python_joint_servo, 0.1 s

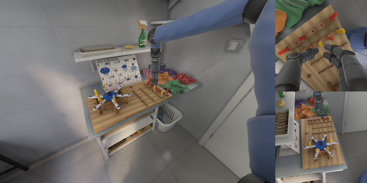R joints 130 31 -133 95 -72 33 -20, 802 -277 122, -6 -3 -100, -96 26 6, 13, tips 0 -19 177, 15 18 178, -15 17 178. Torso joints 483. Base. Head -10 35. Camera 143 -20 516, 80 -14 -58, -17 -99 0
arm.servo_j([2.269, 0.545, -2.316, 1.658, -1.255, 0.583, -0.350])
arm.gripper.move(0.013)
arm.move_thumb(0.000, -0.019, 0.177)
arm.move_index(0.015, 0.018, 0.178)
arm.move_middle(-0.015, 0.017, 0.178)
torso.move(0.483)
base.move(0.000, 0.000, 0.000)
head.move(-0.171, 0.610)

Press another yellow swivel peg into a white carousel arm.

arm.servo_j([2.262, 0.548, -2.317, 1.657, -1.254, 0.578, -0.341])
arm.move_index(0.015, 0.017, 0.178)
head.move(-0.169, 0.611)
